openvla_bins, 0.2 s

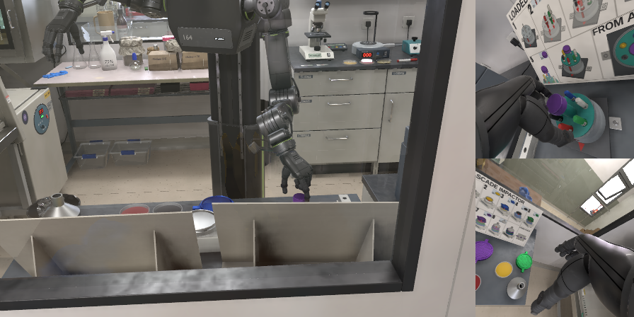R -452 -278 1228, 3 90 42, -39 40 -83, 81, tips 13 -10 103, 18 89 104, 3 90 105, -11 90 102, -24 88 86. L 154 97 1226, 3 90 42, -67 -30 68, 42, tips 13 -4 104, 11 -79 105, 5 -37 62, -8 -34 55, -18 -33 50. Base. Camera 718, -3 -91 -42

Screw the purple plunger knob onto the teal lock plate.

128 128 128 128 128 128 255 128 128 128 128 128 128 128 128 128 128 128 128 128 128 128 120 130 124 128 128 128 126 128 128 128 129 129 128 128 128 128 128 128 128 128 128 128 128 128 128
